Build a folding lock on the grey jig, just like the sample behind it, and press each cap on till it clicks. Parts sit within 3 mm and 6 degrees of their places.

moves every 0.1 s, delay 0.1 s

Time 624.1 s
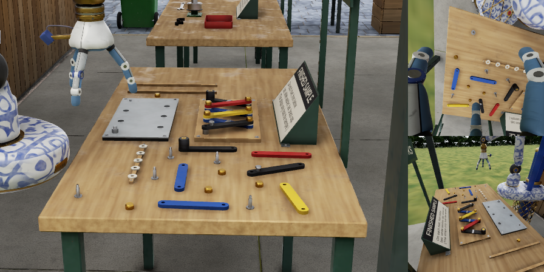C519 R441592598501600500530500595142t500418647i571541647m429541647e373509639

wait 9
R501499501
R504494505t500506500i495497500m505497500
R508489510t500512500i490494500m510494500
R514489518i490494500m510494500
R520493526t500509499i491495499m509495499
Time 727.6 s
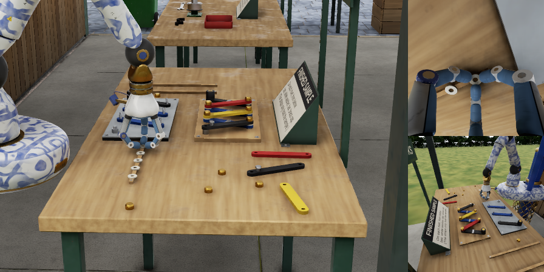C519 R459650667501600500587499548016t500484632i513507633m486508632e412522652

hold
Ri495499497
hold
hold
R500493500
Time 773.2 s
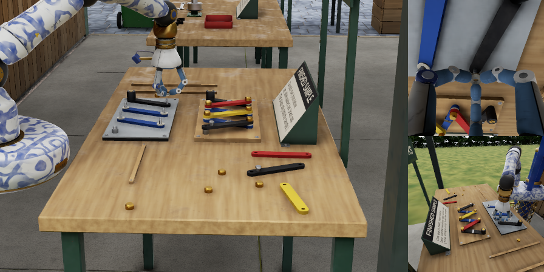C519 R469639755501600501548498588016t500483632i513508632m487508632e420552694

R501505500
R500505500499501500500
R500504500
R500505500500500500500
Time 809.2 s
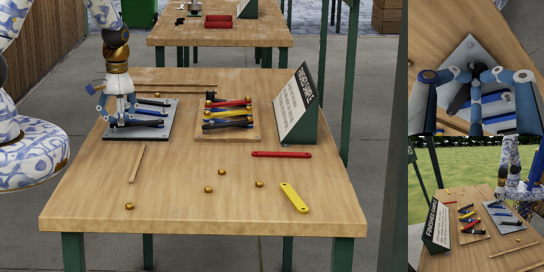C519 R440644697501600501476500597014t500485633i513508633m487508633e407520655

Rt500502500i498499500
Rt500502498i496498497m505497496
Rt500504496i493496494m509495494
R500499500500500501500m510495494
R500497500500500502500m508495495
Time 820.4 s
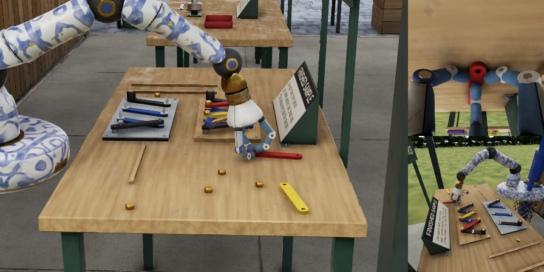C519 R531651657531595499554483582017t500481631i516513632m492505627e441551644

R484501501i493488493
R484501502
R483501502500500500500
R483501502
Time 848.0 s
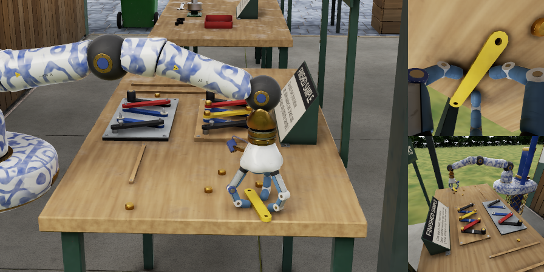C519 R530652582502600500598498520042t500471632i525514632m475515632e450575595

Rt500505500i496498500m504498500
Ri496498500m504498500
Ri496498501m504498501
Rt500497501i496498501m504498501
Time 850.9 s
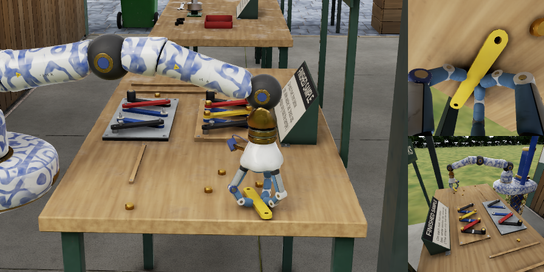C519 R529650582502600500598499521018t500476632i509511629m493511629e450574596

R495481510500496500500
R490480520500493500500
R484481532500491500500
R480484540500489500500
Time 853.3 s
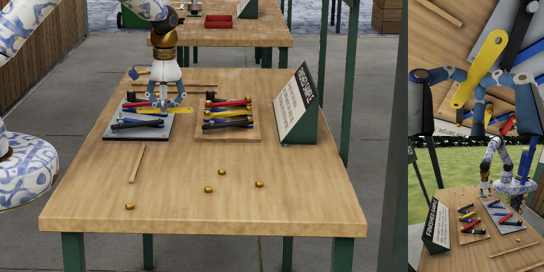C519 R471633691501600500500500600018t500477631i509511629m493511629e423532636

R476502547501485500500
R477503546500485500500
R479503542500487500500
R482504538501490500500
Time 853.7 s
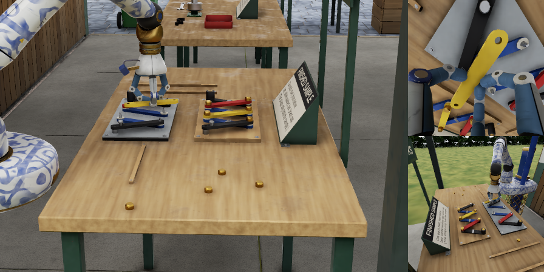C519 R459634713500600500475500597018t500477631i509511629m493511629e421538649

R486505530501492499500
R489506524501494500500
R492507516500496500500
R495507509500497500500
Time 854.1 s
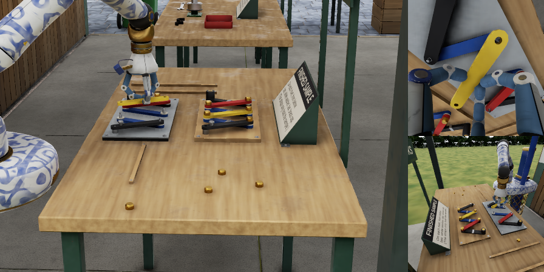C519 R453637724500600501466499594018t500477631i509511629m493511629e421543656

hold
R499500501
hold
hold
R500503500500501500500
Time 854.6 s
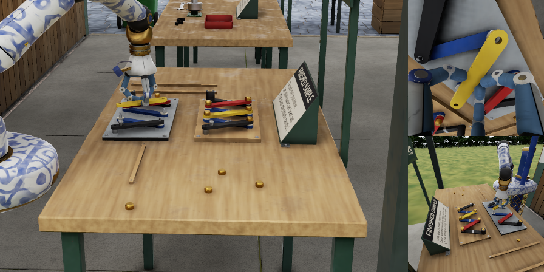C519 R453638725500600501465499594018t500477631i509511629m493511629e421544656

R501507501499502500500
R501509501t500513492i496492496m504490495
R500508500
R500505500
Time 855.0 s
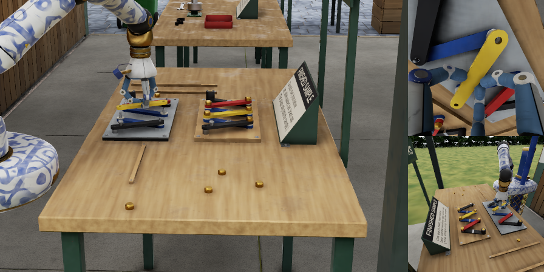C519 R453640725500600500467500594018t500477631i509511629m493511630e421545658

R500503500
R500504500
R500505499
R499506499
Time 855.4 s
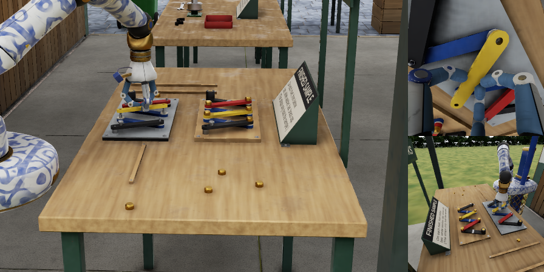C519 R453643725500600500467500594017t500478630i508511630m493511630e422546658

R499506500
R500506500i495492494m505489493
R500506500
R500504500
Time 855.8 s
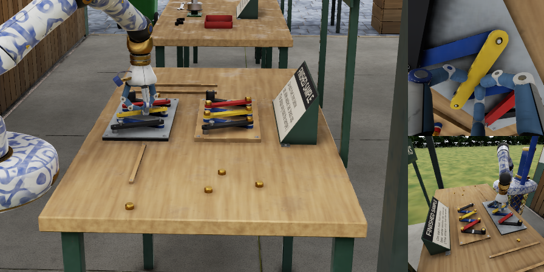C519 R453645725500600500467500594017t500478630i508511630m493511630e422547659

hold
hold
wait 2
Rt500506497i498496497m503495497
Rt500499500i499500500m501500500
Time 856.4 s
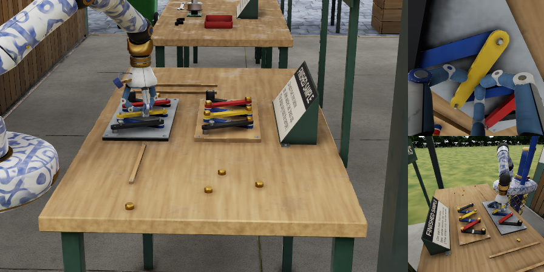C519 R453646725500600500467500594017t500478630i508511630m493511630e422548659

Ri501500500m499500500
Rt500499500i502501500m498501500
Rt500499499m497501500
Rt500498499i503502500m497501500
Rt500491502i512504501m485505501
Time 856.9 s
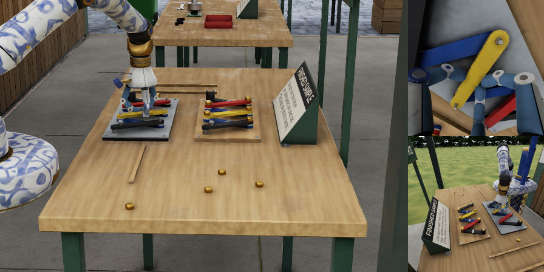C519 R453647725500600500467500594022t500475630i510512630m492513630e422548659

Rt500489504i515504502m483504502
Rt500493504i514503502m485503502
Rt500499501i509501502
Rt500503499m496500501
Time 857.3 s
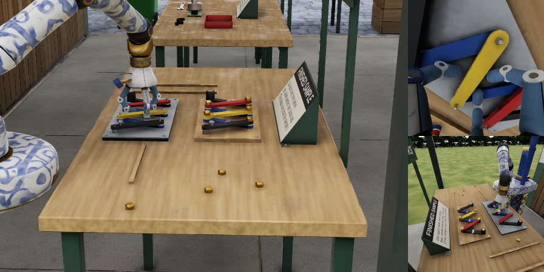C519 R453647725500600500467500594044t500465634i523516631m477516632e422548659

hold
Rt500502499
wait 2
R500491499
R502483496
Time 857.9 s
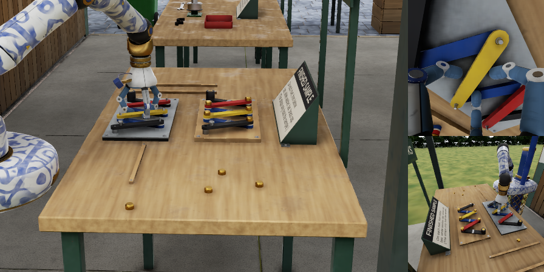C519 R453646725500600500467500594047t500468632i527516632m473516632e422547659

R507481485
R513484474500501501500
R519487464
R523489458500501500500
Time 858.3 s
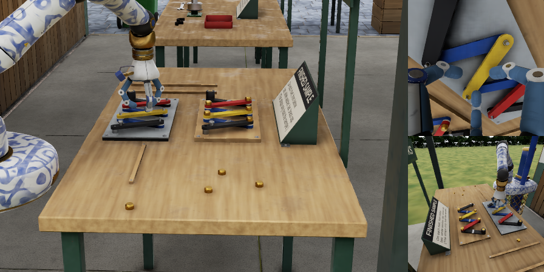C519 R456640719500600500467500594047t500469632i527516632m473516632e422543654

R524491454500502500500
R524493453
R524495453499501500500
R525496454499501500500
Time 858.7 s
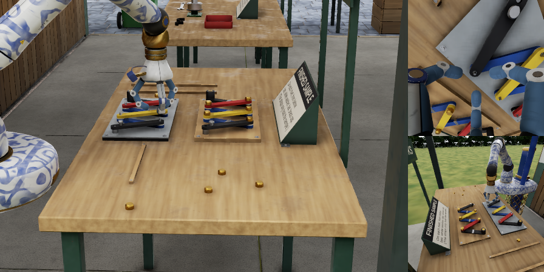C519 R468635698500600501469499595047t500469632i527516632m473516632e425536638

R525497454500502500500
R525498453500502500500
R524499453
R524499453499502500500
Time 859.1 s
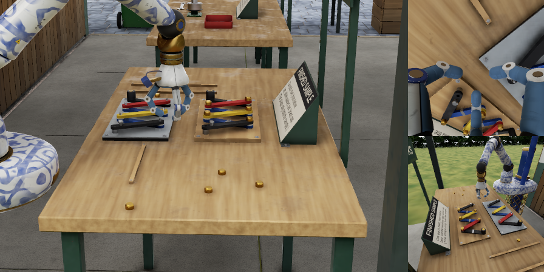C519 R480634678500600501471499596047t500469632i527516632m473516632e427534628

R524499453
R524500453500502499500
R525502454
R525502454500501500500
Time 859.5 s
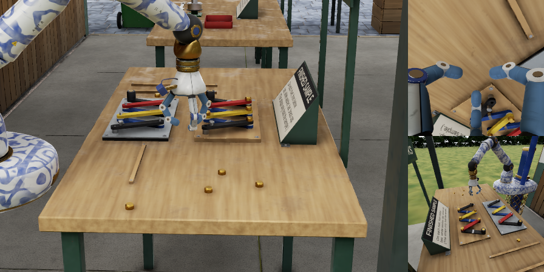C519 R491634658501600501474500597047t500469632i527516632m473516632e430535618

R524503454500501500500
R523504455
R521505460499502499500
R519507465
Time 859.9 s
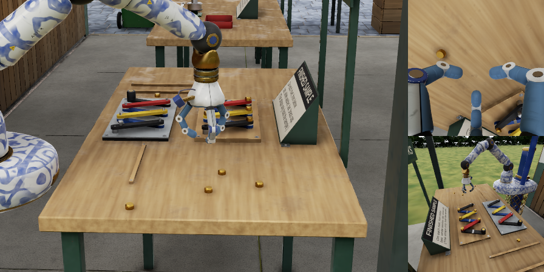C519 R503636639501600501475500597047t500469632i527516632m473516632e434540610

R515507472
R511508477
R508508485
R505508491500501500500
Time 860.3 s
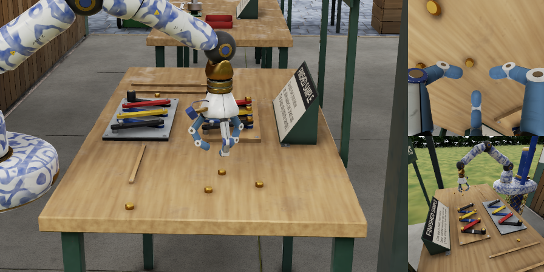C519 R509639628501600500476500597047t500469632i527516632m473516632e438544606

R502505496
hold
hold
hold
R499505501500508500500t500504500i496497500m504497500
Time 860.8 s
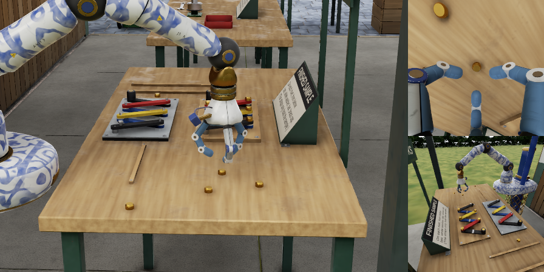C519 R510641626501600500477500597047t500469632i527516632m473516632e438545606

R499511501500515500500
R499516501500514500500
R499519500500510499500t500504500i497498500m503498500
R499517500500506499500t500503499i497498498m503498498
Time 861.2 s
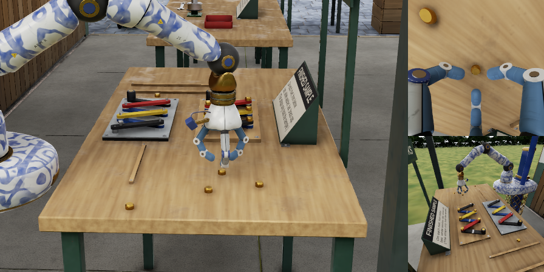C519 R510646626501600500494500600038t500472632i523513632m477513632e440547607

R500512500500502500500t500502500i498499500m501499500
R500506500t500502499i496498498m504498498
R500502500t500506498i491495496m509495496
Rt500500501i499500500m501500500
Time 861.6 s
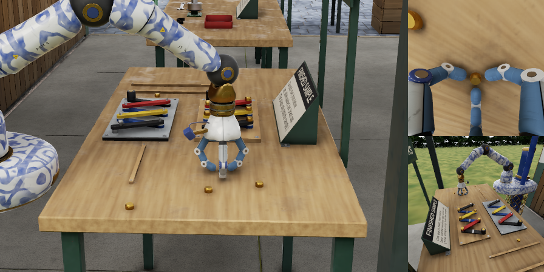C519 R510651627501600500498500600031t500475632i520511631m480512631e441549607

Rt500499501i503502502m498501502
Rt500500502i501501503m499501503
Rt500504501i498499502m502499502
Rt500505500
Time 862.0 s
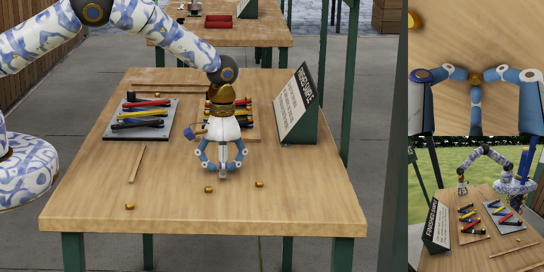C519 R510651627501600500498500600029t500477633i519511632m481511632e441549607

Rt500506500i496497500m504497500
Rt500505500i496497500m504497500
Ri496497500m504497500
Rt500504500i496498500m504498500
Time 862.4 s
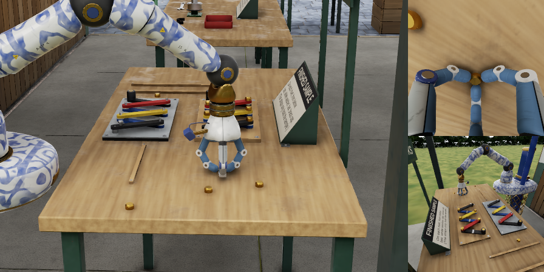C519 R510651627501600500498500600019t500483633i515509633m485509633e441549607

Rt500500499i499500499m501500499
Rt500508494i489494491m511494491
Rt500515488i479488481m521488481
Rt500517487i477487479m523487479
Ri478488481m522487480
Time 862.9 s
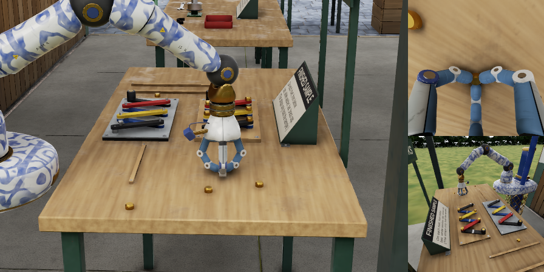C519 R510651627501600500498500600013t500485632i512507632m487507632e441549607

Ri478487480m523487479
Rt500517487i477487479m523487478
Rt500518486i477487478m524486477
Ri476487477m524486476
hold
Rt500519485i475486476m525485475
hold
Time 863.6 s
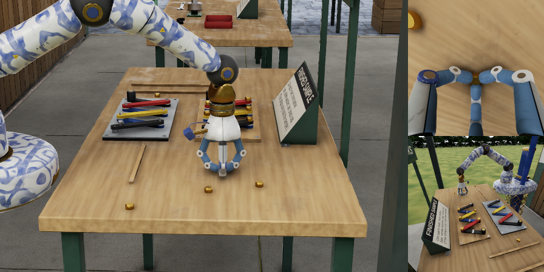C519 R510651627501600500498500600013t500485632i512507632m487507632e441549607

Rt500520483i475486474m526485473
hold
R500499500
R500492500
R499483503
R494478511
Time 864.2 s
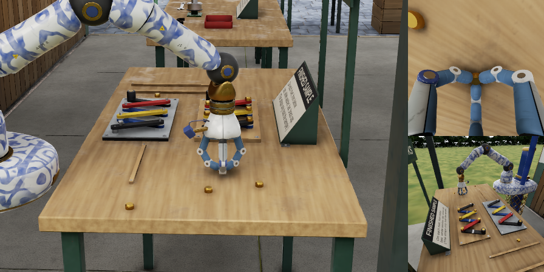C519 R510647627502600500498500600013t500485632i512507632m487507632e439547607

R489478522
R484479533
R481482540
R478486544
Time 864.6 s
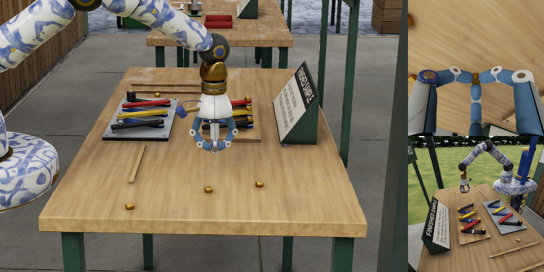C519 R504640637502600500498500600013t500485632i512507632m487507632e436541611

R477489546
R477491547
R477493547
R477494547
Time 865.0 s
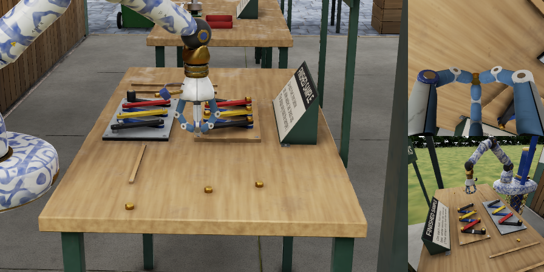C519 R492635660502600500498500600013t500485632i512507632m487507632e429535622

R476495547
R476497548
R477498548
R478500547
